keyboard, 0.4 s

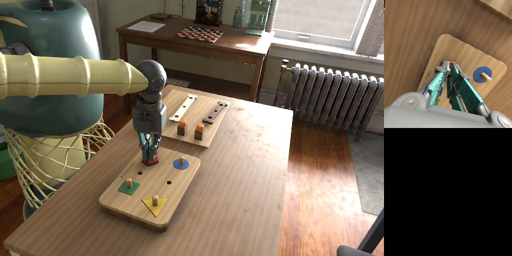R -89 523 653, 0 100 0, 98 0 -21, 8. Camera 597, 3 55 83, 100 -6 0

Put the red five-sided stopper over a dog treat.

> f7 x8
